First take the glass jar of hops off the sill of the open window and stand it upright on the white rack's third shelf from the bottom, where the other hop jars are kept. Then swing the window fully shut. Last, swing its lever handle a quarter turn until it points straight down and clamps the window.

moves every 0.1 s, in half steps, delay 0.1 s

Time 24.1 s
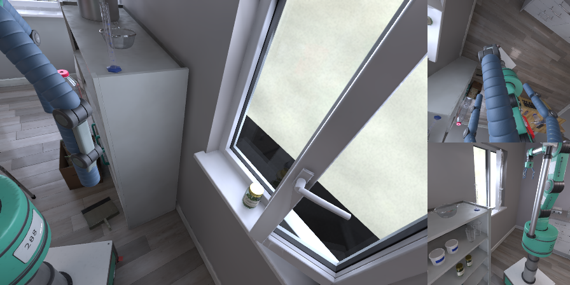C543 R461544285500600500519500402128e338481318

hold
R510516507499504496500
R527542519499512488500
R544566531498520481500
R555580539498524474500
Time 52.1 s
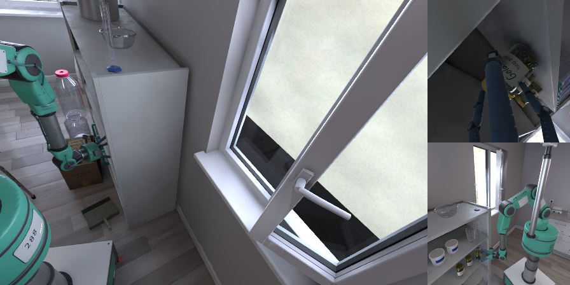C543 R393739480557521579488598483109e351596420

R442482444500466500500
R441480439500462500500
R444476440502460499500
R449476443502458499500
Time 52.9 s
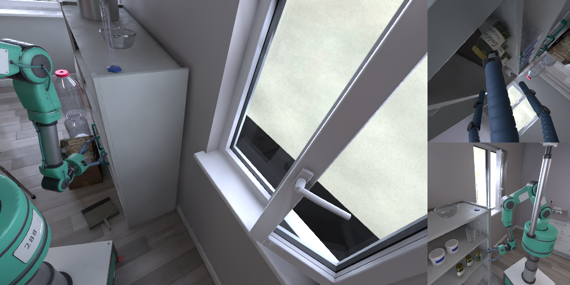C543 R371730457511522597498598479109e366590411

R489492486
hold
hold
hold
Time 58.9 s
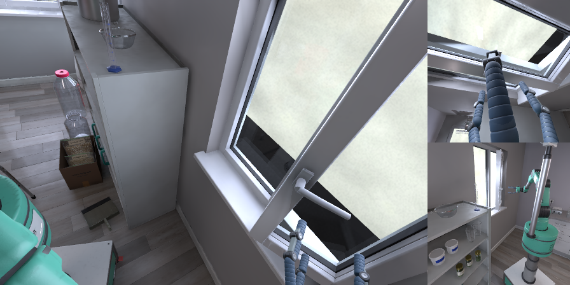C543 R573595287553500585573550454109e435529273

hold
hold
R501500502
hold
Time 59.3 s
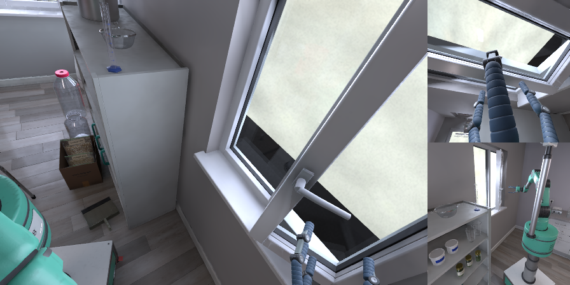C543 R573595287554500584573550453109e435529273

hold
hold
R501500502
hold
hold
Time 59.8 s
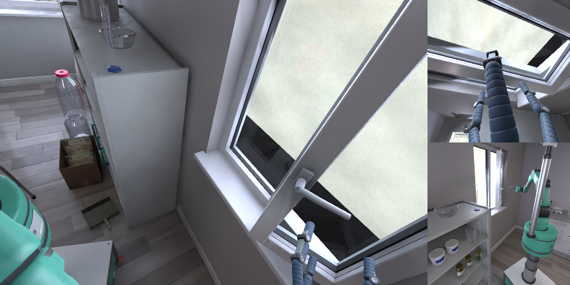C543 R573595287554500584573550453109e435529273

hold
R515498526500500500460
R531498554500500500460
R544498577500500500460
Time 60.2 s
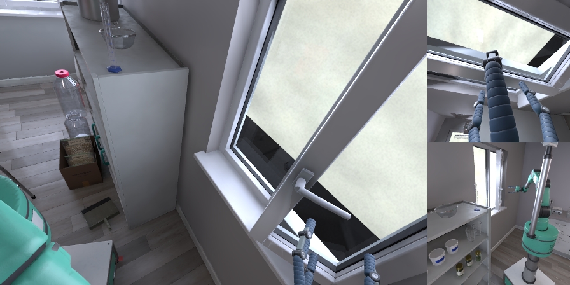C543 R577594292554500584573550453109e437529276

R545500579
R541498570
R535500559500502500470
R527498548
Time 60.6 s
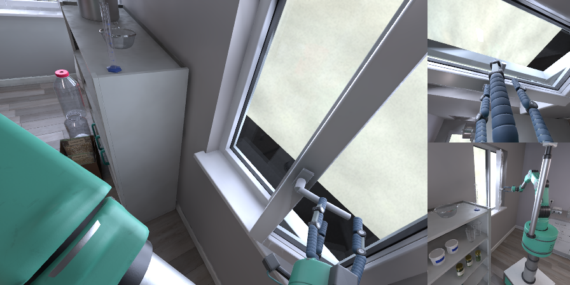C543 R585594306554500584573550454069e440531281

R522498536
R514500522
hold
hold
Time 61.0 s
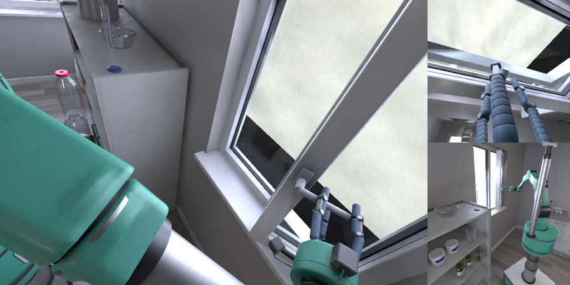C543 R589595312554500584573550453064e443531284

R497498500500500500460
R498500501500500500460
R500498500500500500460
R500500500500500500471
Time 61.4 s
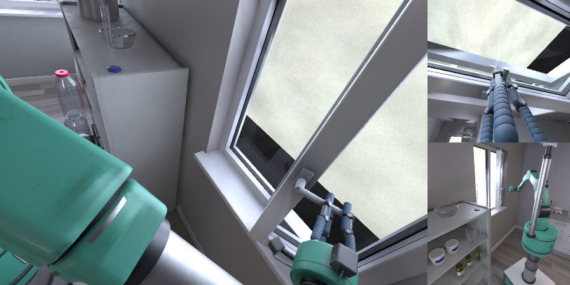C543 R588594312554500584573550453026e443531285

hold
hold
R510500520500510500500
R522500541500520500500
R536500563500530500500
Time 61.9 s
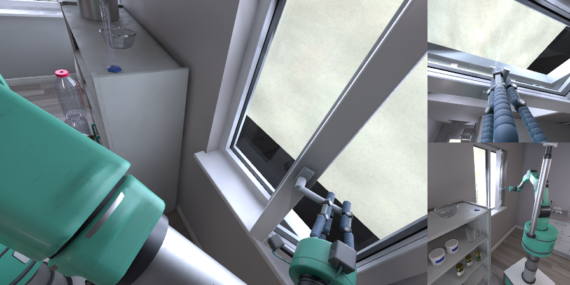C543 R590594315560500580569550448026e441529288

R544500567500532500500
R545500561498530501500
R543500553498528501500
R540500542498522501500
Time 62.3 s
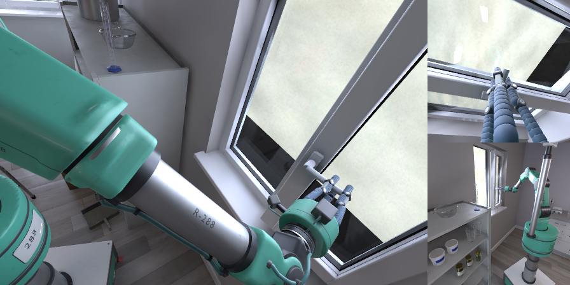C543 R600594328578500562554550432026e437524300

R534500534501518502500
R528500526501510502500
R521500521500506500500
R511500511
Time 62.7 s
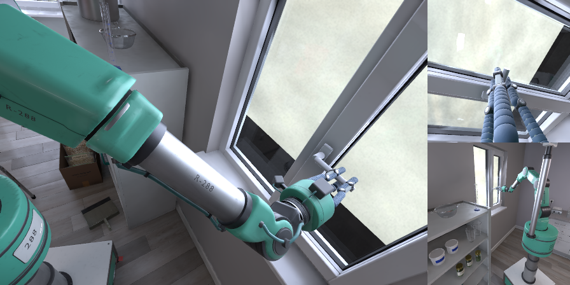C543 R605594334585500553546550427026e436524305

R503500500500502500500
hold
hold
hold
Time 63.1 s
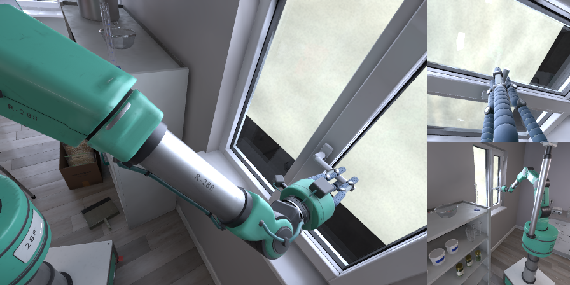C543 R605594334585500553546550427026e436524306

hold
R504512502505500504500
R506524505512500509500
R505538506525500516500
R505550509535500523500
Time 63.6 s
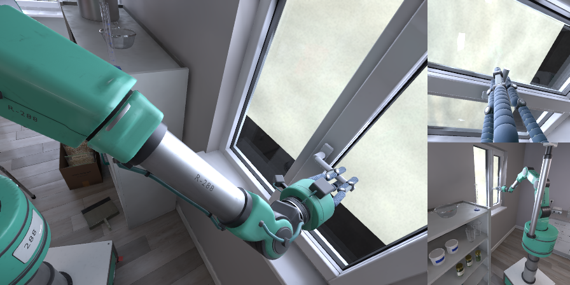C543 R605594334585499553546551427026e437524306

R501556512539498528500
R499554516539498528500
R497554520539498528500
R496552521538498529500
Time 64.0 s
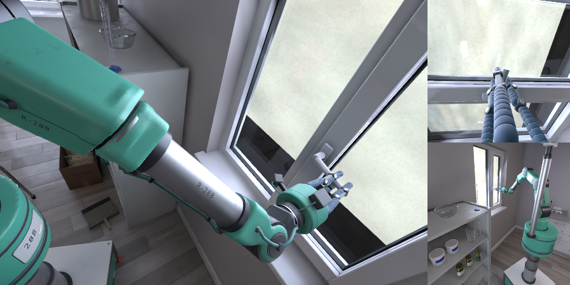C543 R605600334585498553537572442026e439526306

R494550525538498529500
R492548529538498529500
R490546530538498529500
R488542534536496528500
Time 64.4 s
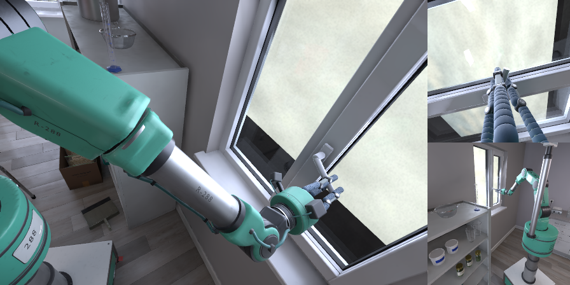C543 R604606336585499552523591465026e442528307

R487540535538496526500
R486536538538496526500
R483534541538496526500
R482530542535496526500
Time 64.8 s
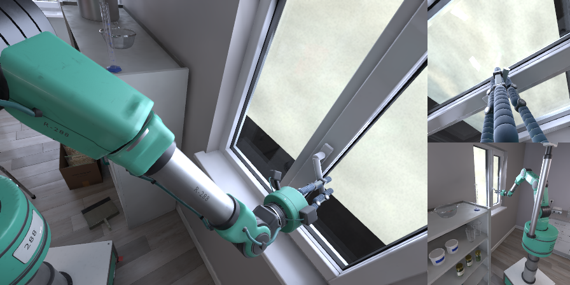C543 R602611339585499552510598486026e442528308

R483526543537496525500
R481522545537496525500
R480518546537496525500
R481514547537494525500
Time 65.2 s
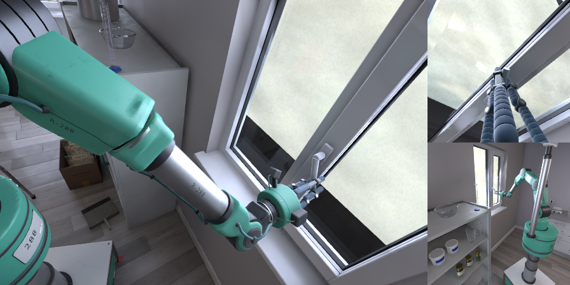C543 R599615344586499551493599513026e442527311

R479512549537494525500
R479508549535494523500
R481504547529496518500
R481500545523496513500
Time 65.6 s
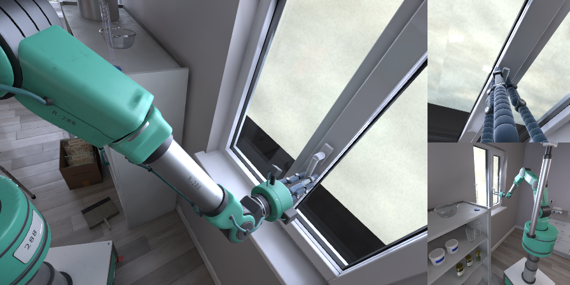C543 R596617348586500552480592534026e442526313

hold
R490498530504494502500
hold
hold
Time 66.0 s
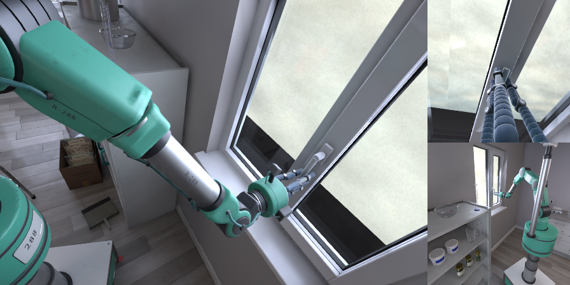C543 R595617351586500551474587542026e441526314

R498498514500494500538
R504498505499494498540
R504498502499496498540
R504498502500498500540
R504498502500498500540
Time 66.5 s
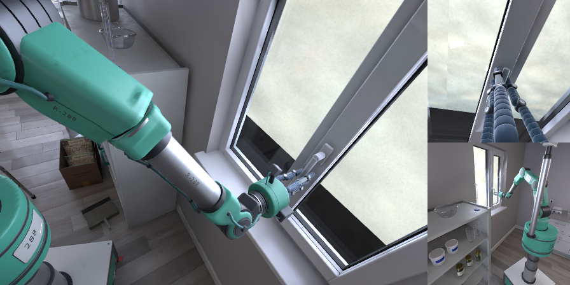C543 R595617351585500553474587542026e442526313

R501498502500498500533
hold
hold
hold
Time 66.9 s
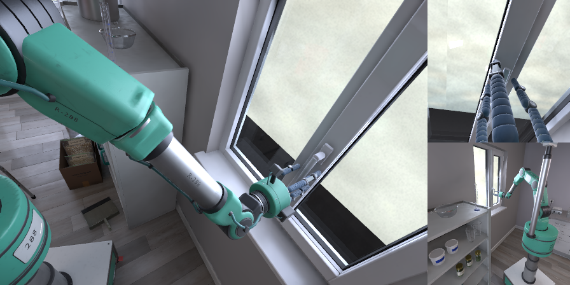C543 R595617351585500553473587542066e442526313

hold
hold
R499498498500500500540
R488498491499500498540
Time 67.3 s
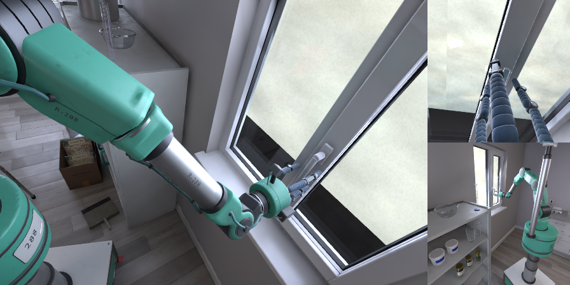C543 R595617351585500553473587542071e442526313

R475500484499500498540
R466500478500500500522
R460498475500500500500
R453498468
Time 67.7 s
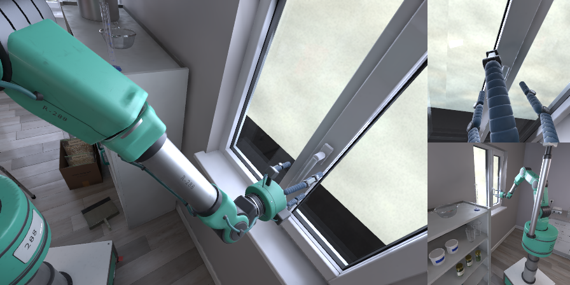C543 R591617348585500553474587541111e440525312

R442500461499500498500
R437498458
R434500457
R440500461497500500500
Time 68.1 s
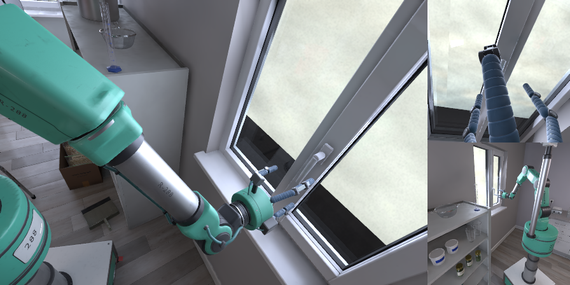C543 R580617341585500553475588541128e433520308

R450500468
R471498482
hold
hold
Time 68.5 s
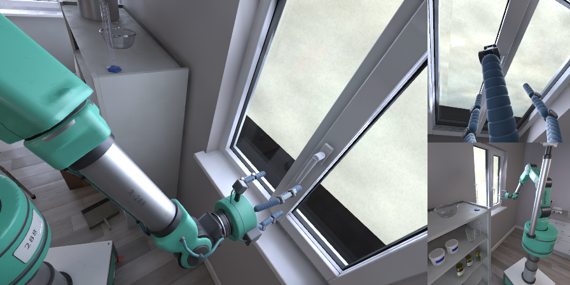C543 R569617334585500553475588540128e427517305

hold
hold
hold
hold
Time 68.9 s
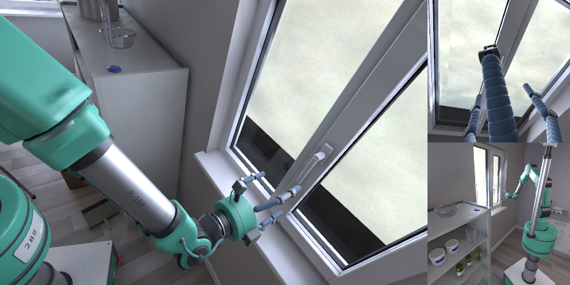C543 R569617334585500553475588540128e427517305

R499500498
R499500498
hold
hold
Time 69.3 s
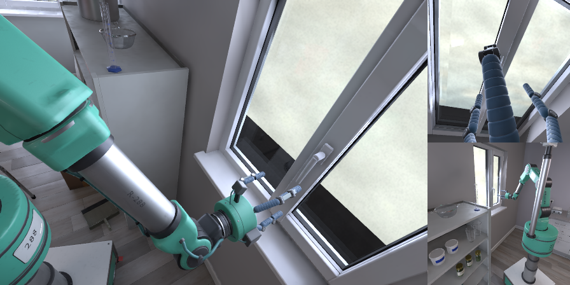C543 R569617334585500553475588540128e427517305

hold
hold
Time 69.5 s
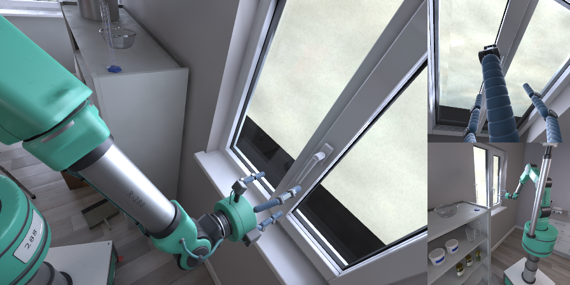C543 R569617334585500553475588540128e427517305

hold
hold
hold
hold
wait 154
done
